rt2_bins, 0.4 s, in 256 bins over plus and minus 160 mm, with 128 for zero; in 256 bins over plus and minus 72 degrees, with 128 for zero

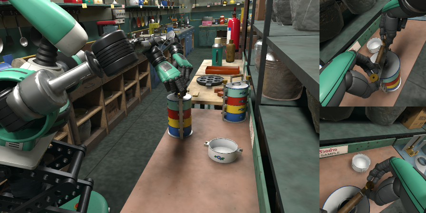R 604 27 212, 30 10 -95, 32 -95 0, 17, tips 14 30 124, 24 61 125, 6 62 125, -10 41 57, -22 41 52. L 619 156 210, -27 -16 -95, -52 86 0, 16, tips 15 -33 124, 24 -62 125, 6 -65 125, -10 -42 56, -22 -42 51. Base. Camera 433 -803 507, 10 92 -38, 99 -13 -6

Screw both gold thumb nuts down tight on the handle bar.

0 129 127 127 128 128 159 184 129 123 128 128 133 128 128 131 128 128 128 131 128 127 130 128 128 128 128 128 132 198 128 131 128 128 125 128 128 125 128 128 128 128 128 128 128 128 128 128
